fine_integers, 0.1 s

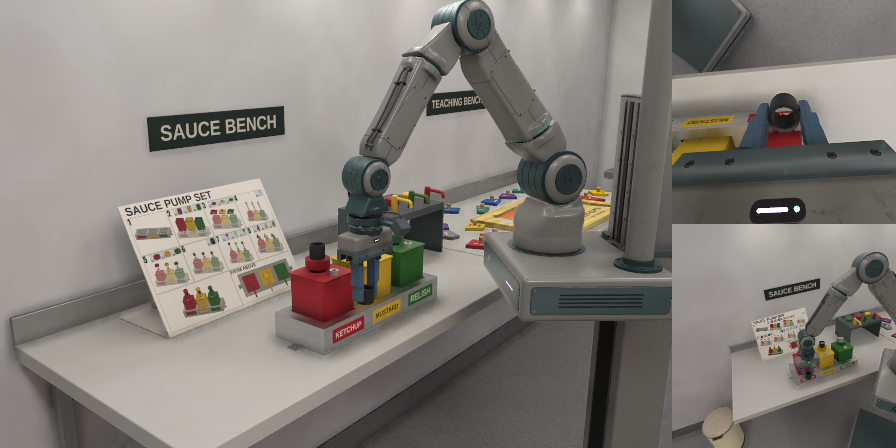R 470 220 133, 1 0 -100, 65 76 1, 32. Base. Camera 508 1374 564, 1 -97 -25, -100 -1 -1
46956,22002,13347,10883,29396,77,3201,0,0,0

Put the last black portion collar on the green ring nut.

44276,17451,15236,10899,29437,8,2816,1,0,-1
